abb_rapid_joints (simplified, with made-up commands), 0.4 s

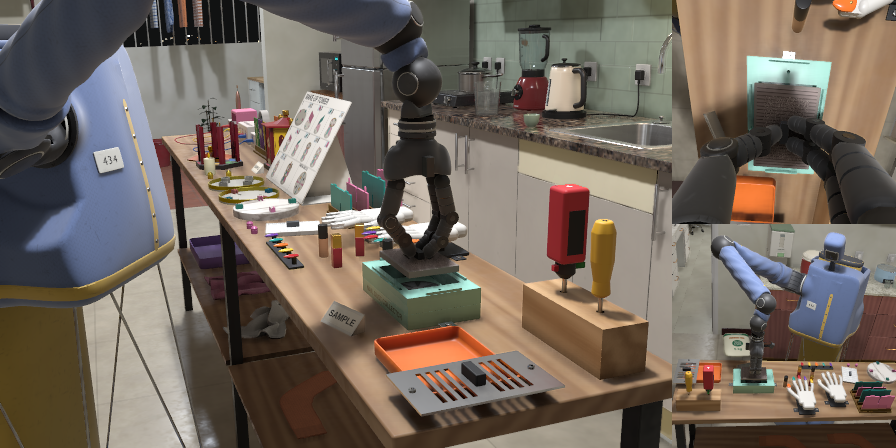R joints 122 26 -118 105 -70 25 132, 747 -98 953, -1 0 -100, 83 56 0, 5, tips 0 -14 176, 15 14 178, -15 14 178. Torso joints 553. Base. Camera 950 -1260 1300, -27 93 -25, 96 27 -4
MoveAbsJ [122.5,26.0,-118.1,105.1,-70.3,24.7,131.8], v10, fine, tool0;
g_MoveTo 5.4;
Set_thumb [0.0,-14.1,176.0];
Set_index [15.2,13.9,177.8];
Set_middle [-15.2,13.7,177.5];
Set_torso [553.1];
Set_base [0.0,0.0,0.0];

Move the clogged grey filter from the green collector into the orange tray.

MoveAbsJ [124.2,29.2,-119.9,103.2,-70.7,28.1,126.5], v150, fine, tool0;
g_MoveTo 0.0;
Set_thumb [0.0,13.7,160.8];
Set_index [15.2,-7.7,168.1];
Set_middle [-15.2,-7.7,167.9];
Set_torso [552.3];
Set_base [0.0,0.1,0.0];
